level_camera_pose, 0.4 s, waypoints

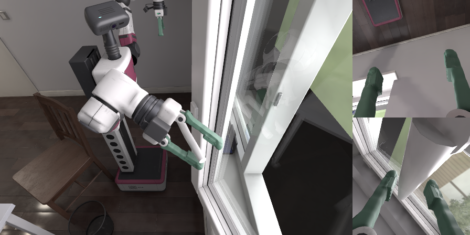R 41 306 210, 79 48 -37, 58 -79 21, 46. L -112 405 1165, 0 100 0, 3 0 100, 100. Camera 1675, -4 70 71, 100 6 0
R510577302579548463558421521046 L472601541500600500503500600100

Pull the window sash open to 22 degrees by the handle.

R497569307578549462559422521046
